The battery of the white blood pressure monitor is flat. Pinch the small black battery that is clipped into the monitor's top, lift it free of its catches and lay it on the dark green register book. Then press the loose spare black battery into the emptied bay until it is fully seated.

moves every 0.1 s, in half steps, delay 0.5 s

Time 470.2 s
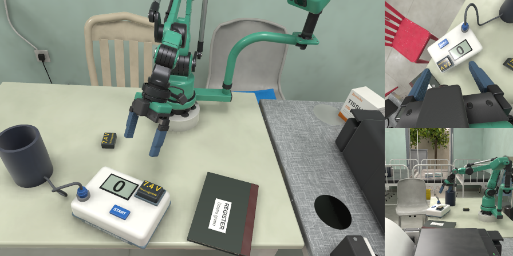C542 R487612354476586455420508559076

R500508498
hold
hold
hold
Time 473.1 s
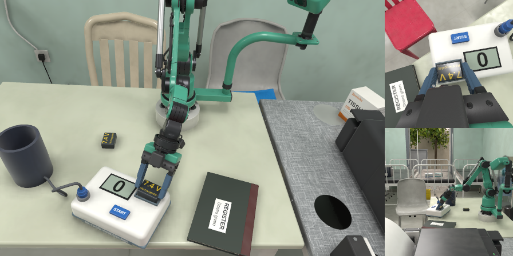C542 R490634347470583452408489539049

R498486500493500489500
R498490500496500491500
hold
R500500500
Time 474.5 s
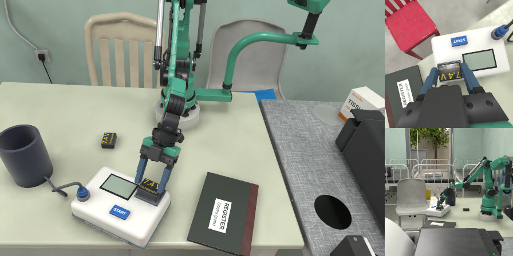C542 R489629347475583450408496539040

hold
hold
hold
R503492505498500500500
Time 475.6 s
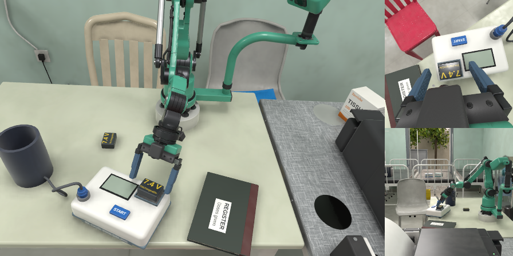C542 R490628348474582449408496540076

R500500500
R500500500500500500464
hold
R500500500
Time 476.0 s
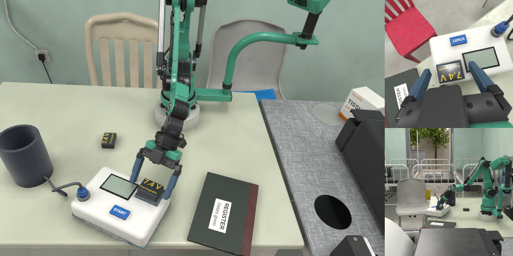C542 R489633346470580447410495543076

hold
hold
hold
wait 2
R504490501
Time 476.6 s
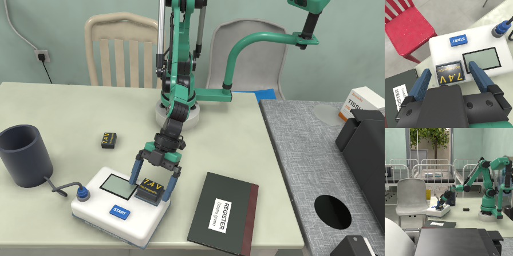C542 R489633346471580447410495543074

R515478501502498500500
R543470500502494500500
R574472498501488498500
R602484498501484496500
R616502496503480495500
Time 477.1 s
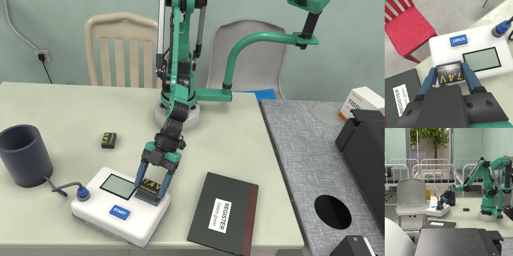C542 R489633346471580447410495543049

R623522497503476495500
R619536498502476493500
R609554500502478493500
R591568501503482495500
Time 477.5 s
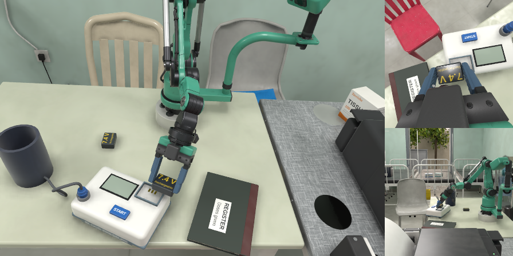C542 R503627346475581446407496537049

R560568500503488497500
R535558500501494498500
R513538501
R504522501
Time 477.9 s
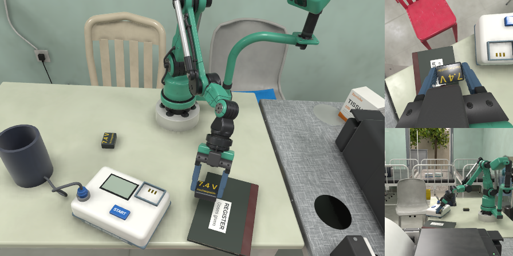C542 R527634345487582445402499522049

R500510500
R500504500
hold
hold
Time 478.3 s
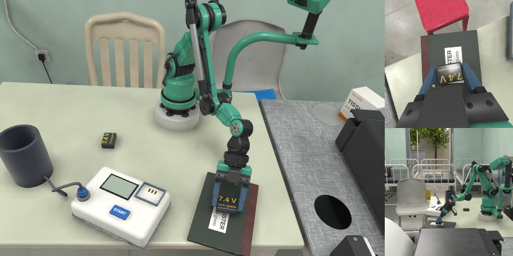C542 R535646345491583445401500517049

R500502500500500500517
hold
hold
hold
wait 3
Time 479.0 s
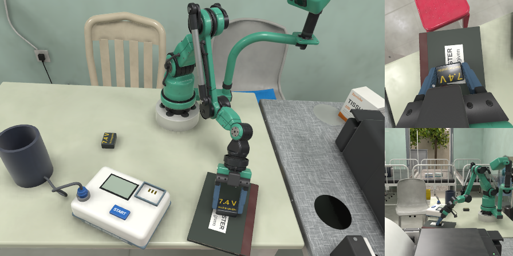C542 R535647345491583445401500516049

hold
R497486503500500500510
R485470508
R459456526504510499500
R431452546508522498500
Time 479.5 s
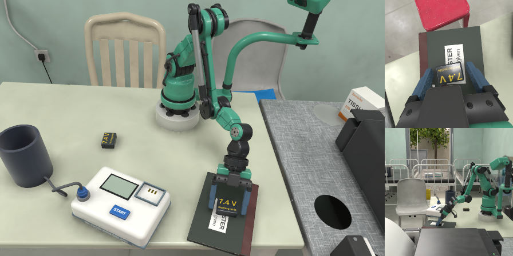C542 R535647345491583445401500516066

R404458563512536497500
R388468573514548497500
R385480577517558494500
R386488579518564491500
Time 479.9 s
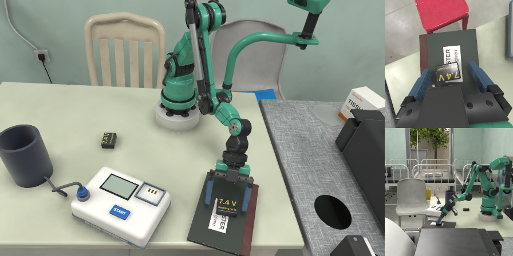C542 R532642348490583446402500519076

R384492582518570487500
R384496582517574486500
R386500581514572482500
R386502581512570481500
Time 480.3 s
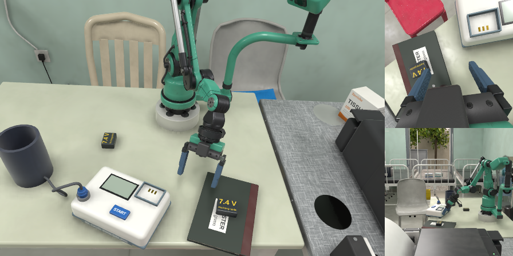C542 R511635362478589459412500548076

R388506581510566481500
R389510578508560482500
R396514571504548485500
R406518564502538489500
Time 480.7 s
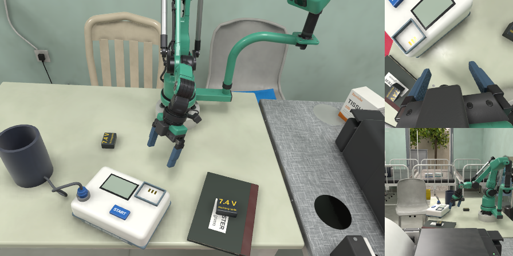C542 R487634378474595483446500584076

R426522549501526494500
R450522533501514498500
R473516515
R487512507
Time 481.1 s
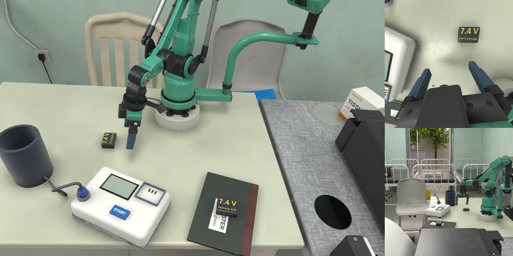C542 R465636394483598497484500599076

hold
R498502500
hold
hold
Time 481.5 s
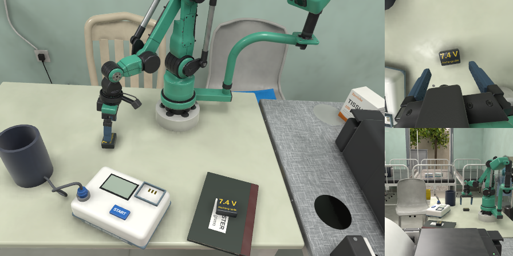C542 R454640402486599499496500600076

hold
R498510500
R496520499
R493534498
R493542498
R496538499
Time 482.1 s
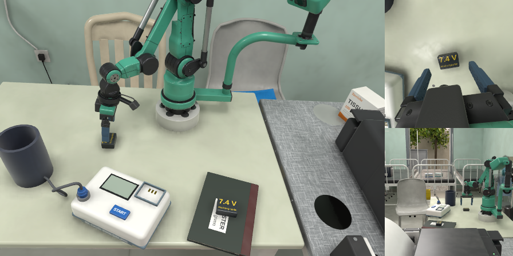C542 R454641402486599499496500600076

R498526500
R500514500
hold
hold
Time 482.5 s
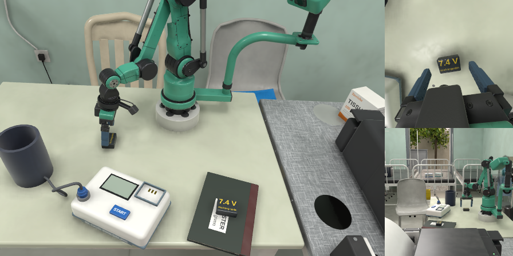C542 R452647402486599499496500600076

R500500500500500498464
hold
R500500500500500500500
hold
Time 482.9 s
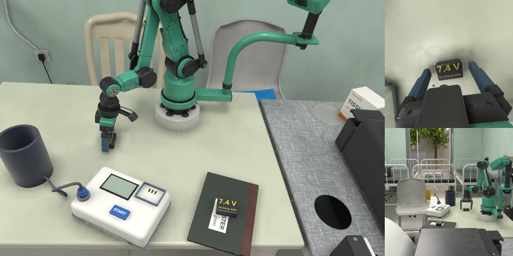C542 R452650402486599499496500600076

hold
hold
hold
hold
R500488498
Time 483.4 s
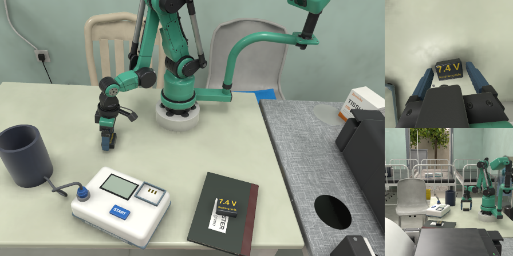C542 R452650402486599499496500600050

R504472493500498500500
R515450478500490500500
R529434460500478500500
R544432438500462500500
R556436418500448500500
R564444406500436498500
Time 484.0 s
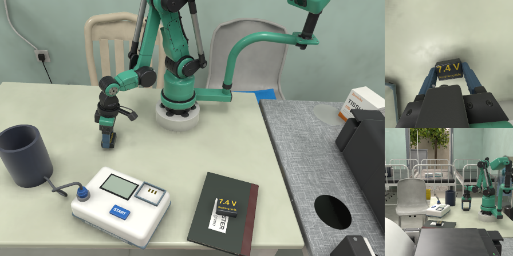C542 R452649402486599499496500600049

R567454403500430498500
R570464399500426498500
R571472396500426498500
R573482394500430498500
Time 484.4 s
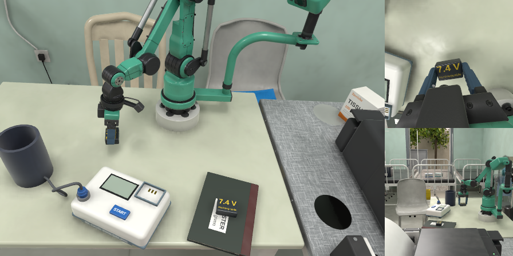C542 R461635389486599497472499596049

R570490399500438498500
R562504409498452499500
R552516426498466499500
R535524450498480500500
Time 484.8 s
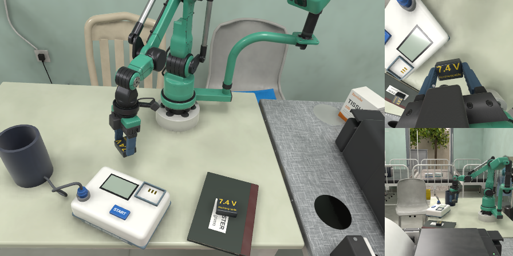C542 R475627369491599491429500571049

R519524475500492500500
R506520490
R501512496
hold
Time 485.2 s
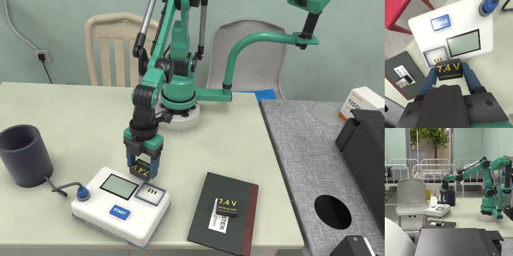C542 R487627351495599488409500542049

hold
hold
hold
hold
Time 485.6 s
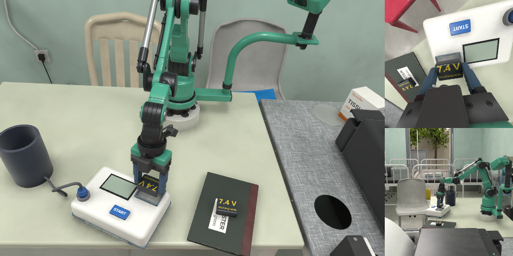C542 R490631348495599488408500539049

R500506500
R500514500
R500514500
R500510498
R500508500
R500510500
R500512502
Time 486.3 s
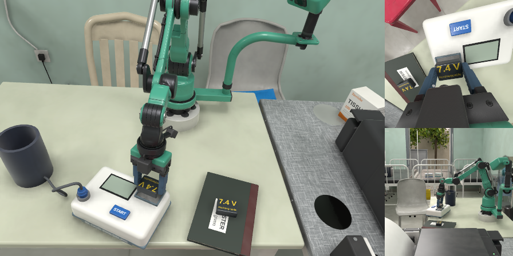C542 R490632348495599488408500539049

R500514502
R500514502
R500514502
hold
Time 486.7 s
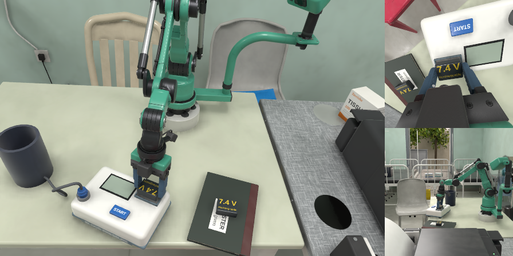C542 R490634347495599488408500539049

hold
hold
R500508502
R500510502
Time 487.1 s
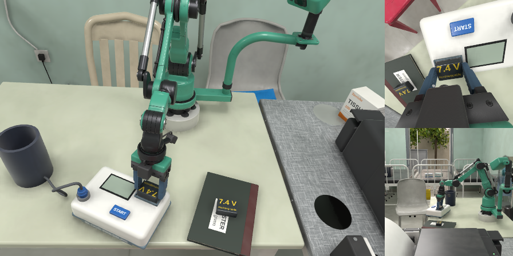C542 R490635347495599488408500539049

hold
hold
hold
R500504502
R500500502
R500498502
hold
hold
R500498500500500500517
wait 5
R500498500502500500510
R500488502
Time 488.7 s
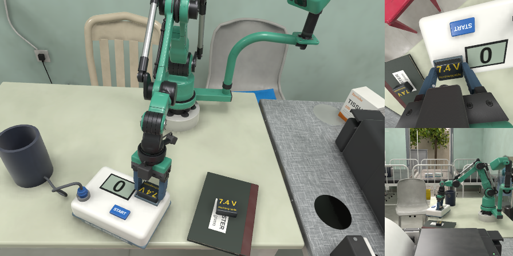C542 R490635347495599488408500539049

R501474504500500500500
R503448514
R505426521
R506418532
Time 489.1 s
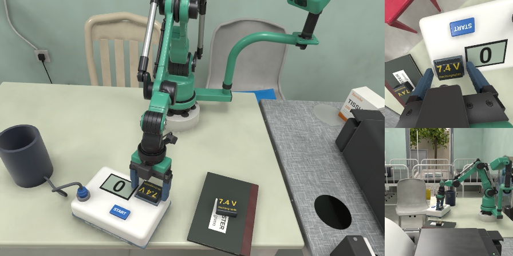C542 R490635347495599488408500539075

R506422534
R505438528
R504460517
R502480508
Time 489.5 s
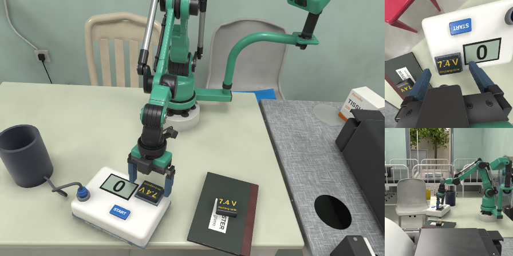C542 R490627349495599488408500539076

hold
hold
hold
hold
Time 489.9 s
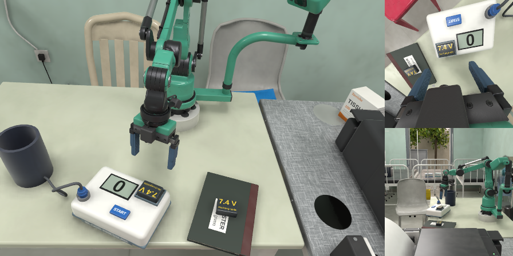C542 R491613355495599488408500539076

hold
hold
hold
hold
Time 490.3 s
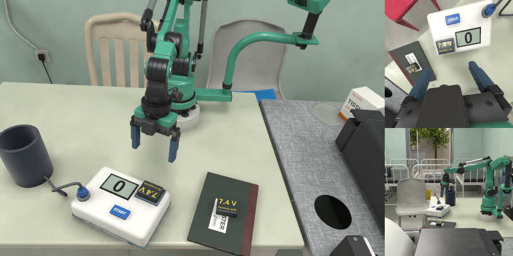C542 R491612356495599488408500539076

hold
hold
hold
hold
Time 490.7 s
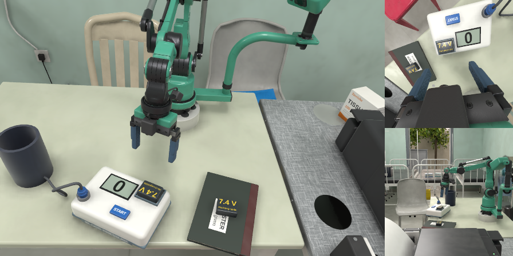C542 R491612356495599488408500539076

hold
